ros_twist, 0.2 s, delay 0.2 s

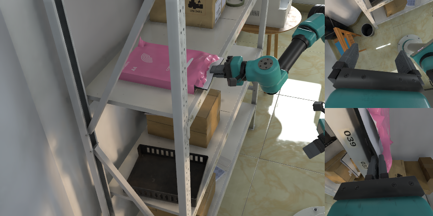R 708 39 1333, 90 -37 -20, 18 -8 98, 5. L 423 364 1255, 45 -27 -85, -77 -60 -22, 94. Camera 853 1199 2133, 4 -77 -64, -100 1 -7

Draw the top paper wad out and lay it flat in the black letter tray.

right_twist: {linear: {x: 0.000, y: 0.000, z: 0.000}, angular: {x: 0.00, y: 0.00, z: 0.00}}
right_gripper: {position: 0.000}
left_twist: {linear: {x: 0.000, y: 0.000, z: 0.000}, angular: {x: 0.00, y: 0.00, z: 0.00}}
left_gripper: {position: 0.094}
